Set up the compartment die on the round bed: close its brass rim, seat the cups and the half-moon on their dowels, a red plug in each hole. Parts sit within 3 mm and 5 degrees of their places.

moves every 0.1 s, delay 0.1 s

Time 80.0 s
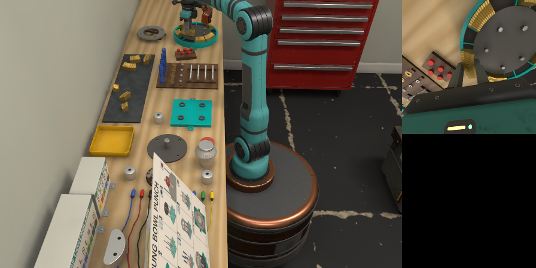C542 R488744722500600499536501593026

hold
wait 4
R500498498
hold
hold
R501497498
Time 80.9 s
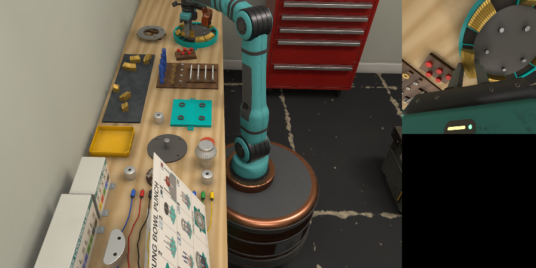C542 R488746722500600500536500593026

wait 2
R501504499500501500500
R501510499
R500515499
R500516499
R500516498
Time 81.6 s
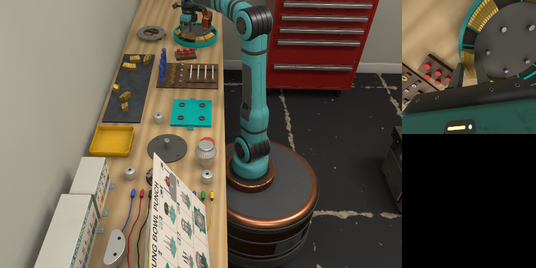C542 R488749721500600500537500593026

R501513498
R501507499
hold
hold
hold
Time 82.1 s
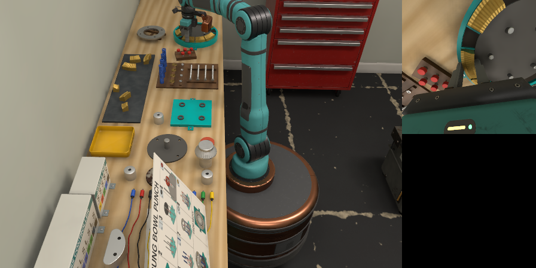C542 R488755721500600500537500593026

R501500498500500500512
hold
hold
R500499499
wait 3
R501491499
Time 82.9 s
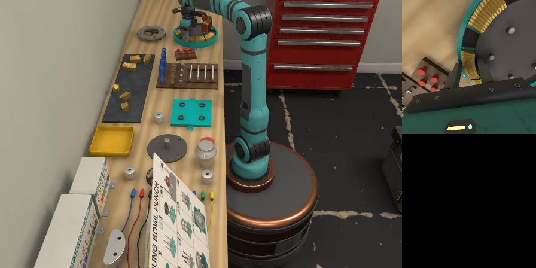C542 R488755721500600500537500593038

R500483498
R495476495
R486475489501499501500
R469478479501495502500
R454484468502489504503
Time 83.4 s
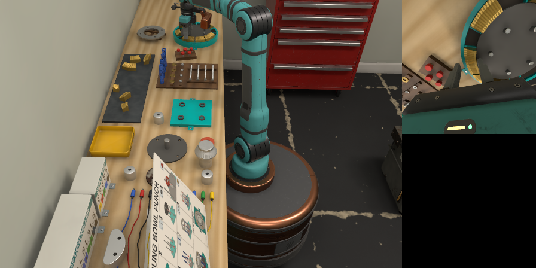C542 R486749720500600500537500593038

R441489460502484508500
R435493456503480511500
R432496454502479513500
R431498453501478513500
R432499453500478511500
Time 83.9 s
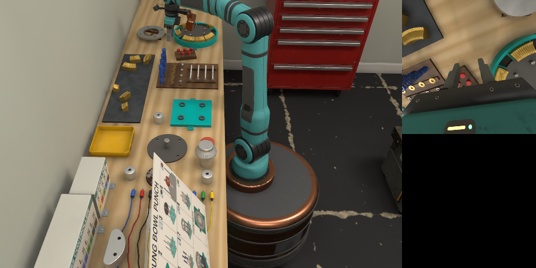C542 R462744704489599502514500599041

R433500453500478508500
R435503454500480505500
R439507456500482503500
R450511464500488501500
R463513473500493501500
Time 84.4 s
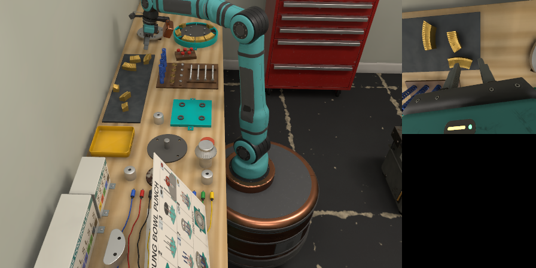C542 R433745684479598497483500599041

R477513483
R488512490
R496507496
hold
hold
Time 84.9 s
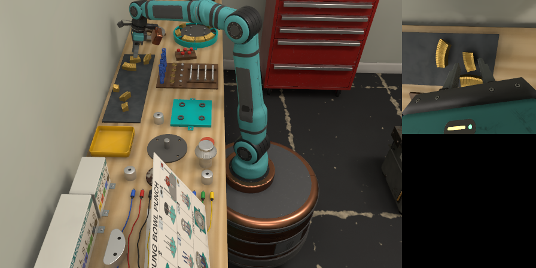C542 R422751676478597495477500597041

hold
R501506499499503500500
R501514498499505500500
R501518498
R501516498
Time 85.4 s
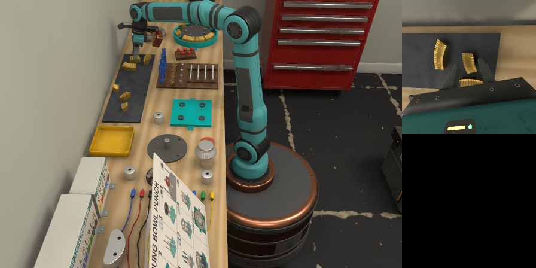C542 R422754676478597495481501598041

R501509499
hold
hold
R501499499500500500460
hold
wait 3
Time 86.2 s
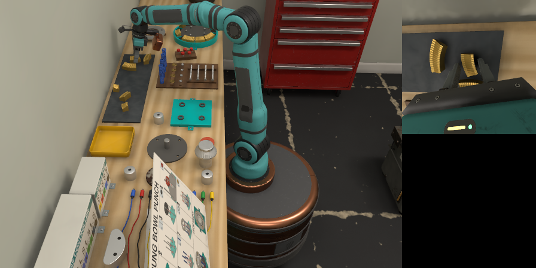C542 R422758676478597495482501598041

hold
hold
hold
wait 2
R501491499
R501482500
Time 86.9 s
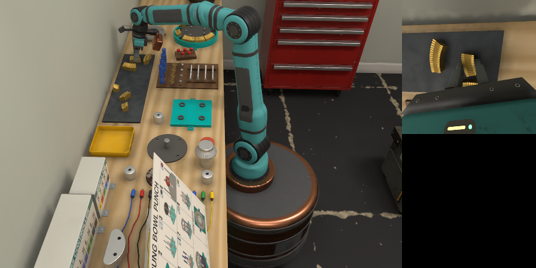C542 R422758676478597495482501598026

R506468503
R513460508501498500500
R530462520501493500500
R546471533500486500500
R558482542500477500500
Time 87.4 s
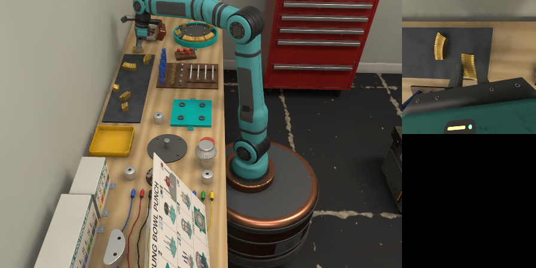C542 R429745681478597495477500597026

R563490546500470500500
R565494547500465500500
R566497547500463500500
R567498547501462500500
R567499546501462500500
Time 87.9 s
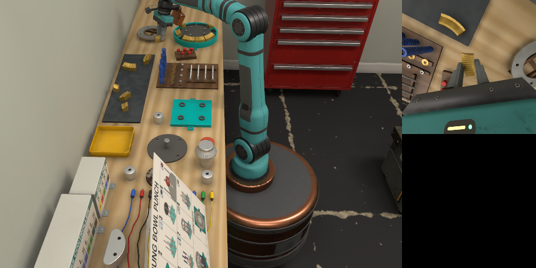C542 R456741701483597484434500575026

R567499547501462500500
R567498547500462500500
R567499548500462499500
R568499548500462499500
R568499548501462500500
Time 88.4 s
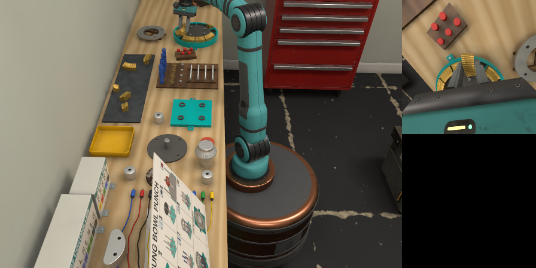C542 R485741723493597478404500527026

R567500548501464500500
R565501547501469500500
R562504545500476499500
R553506538500485499500
R541508530500492499500
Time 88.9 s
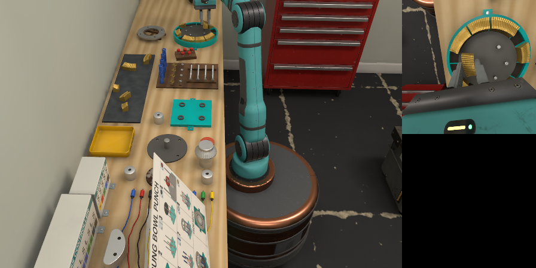C542 R513742744504597477402499481026

R526508519
R515508511
R507506504
hold
hold
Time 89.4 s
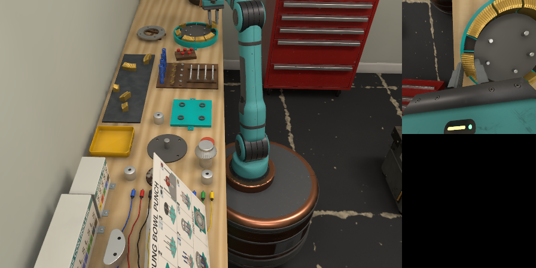C542 R522747751505597478403500476026

hold
R500503499501499500500
R499509500
R499513499
R500513499
R501512499
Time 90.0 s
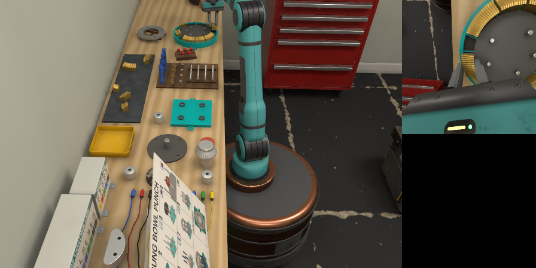C542 R522750751506597478403500476026

R501511499
R500507499
hold
hold
R501500499500500501513
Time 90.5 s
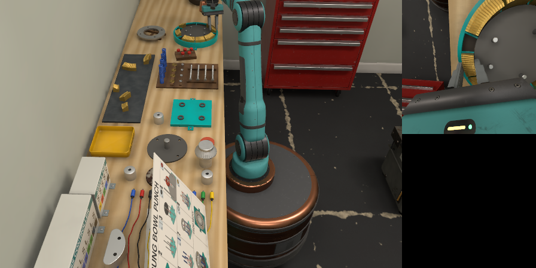C542 R522754751506598479403500476026

hold
hold
R500498499500500500500
hold
hold
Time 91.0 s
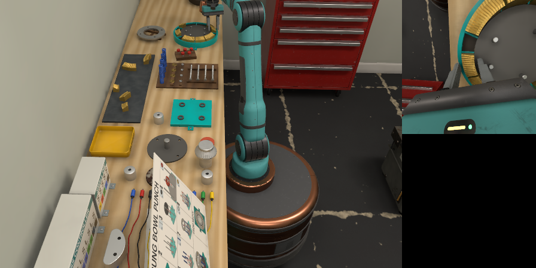C542 R522755751505598478403500476039

hold
R501491499
R501481498
R499463496
R496448491
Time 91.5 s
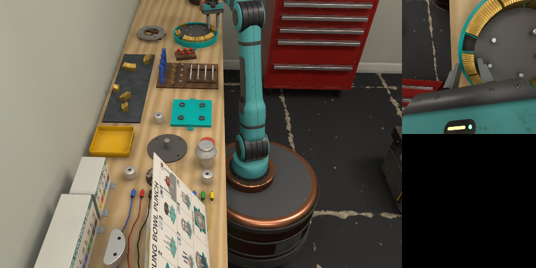C542 R522751751505597478403500476039

R489439478
R481440464500500500503
R473452450
R467465441501500500500
R464479435502500500500
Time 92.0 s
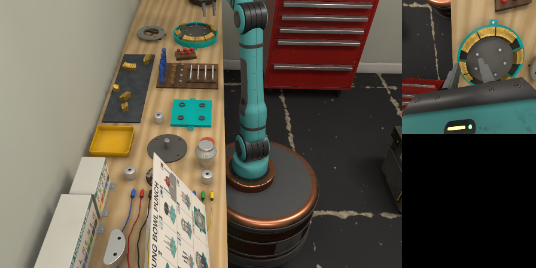C542 R514728738505598479403500476042

R462488432503501501500
R461495431503501502500
R461498432504501502500
R460499432505500502500
R461499432505500502500
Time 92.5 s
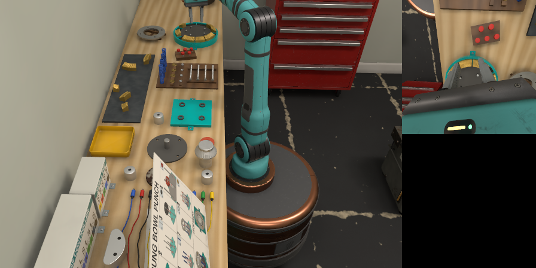C542 R497724708504599484403500476042

R460499431505500502500
R460499432505500502500
R460500432505500502500
R461500432504501502500
R461499431504501502500
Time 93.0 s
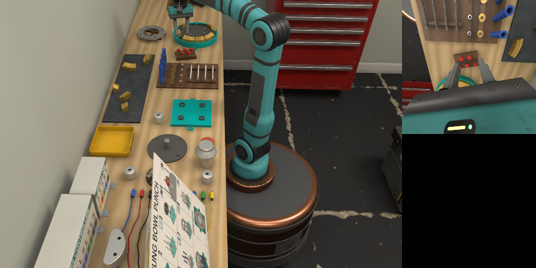C542 R480724679503600492403501476042

R460499431504500502500
R460499431504500502500
R460499432504500502500
R460499432
R460500431502500501500
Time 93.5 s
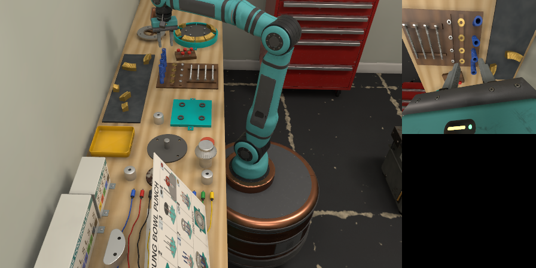C542 R463724649501600499403501476042

R460500430
R460499430
R460499431
R460500431499501501500
R460503431
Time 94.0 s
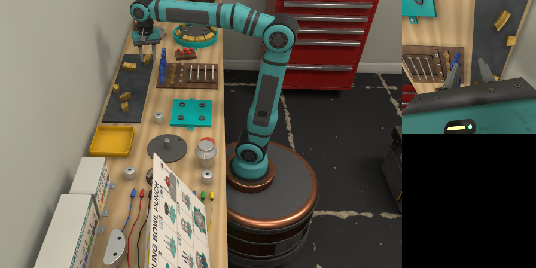C542 R445724618501600501403501476042

R460507431
R461516433
R463527437
R469540447
R476550459
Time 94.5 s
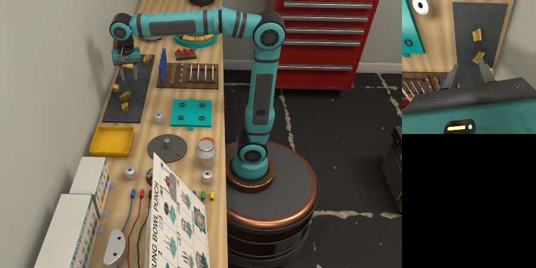C542 R429731589500600501403500477042

R485550474
R492544485
R497531494
R499520498
hold
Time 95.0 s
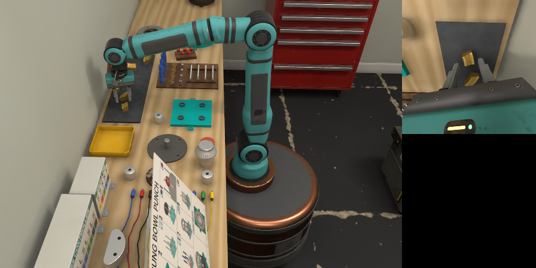C542 R424750580500600501403500477042

R501503500
hold
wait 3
R501499501
R501499502
hold
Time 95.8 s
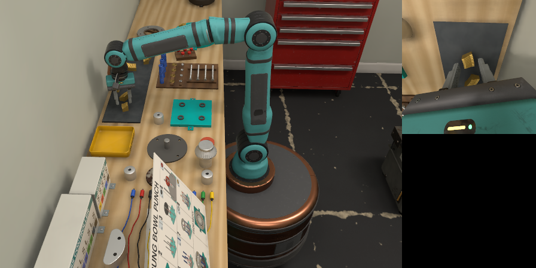C542 R423752580500600500403500477042

hold
hold
R502507500500501500500
R502514500
R502518500
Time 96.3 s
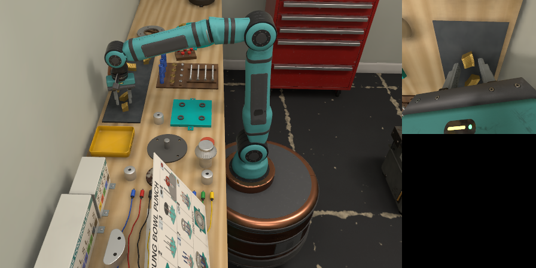C542 R424753580500600500402500478042

R502515500
R502509500
hold
hold
hold
